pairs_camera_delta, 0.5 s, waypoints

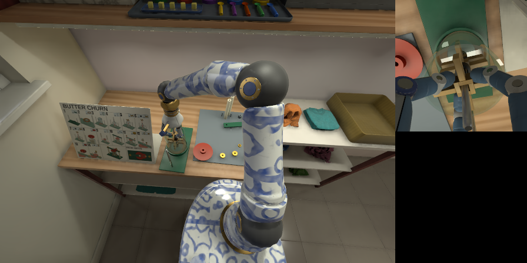R -110 10 723, -3 60 80, -66 -62 44, 24, tips 0 -17 144, 20 10 146, -19 9 146. Base. Camera 737, 0 -58 -81

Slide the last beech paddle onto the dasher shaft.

position x=+1 y=+3 z=+3 rotation rx=+0.1 ry=+0.0 rz=+0.0 grip=-15 thumb thumb_x=+0 thumb_y=+6 thumb_z=-3 index index_x=-14 index_y=-5 index_z=-6 middle middle_x=+14 middle_y=-5 middle_z=-6 | base forward=+0 left=+0 turn_left=+0.0
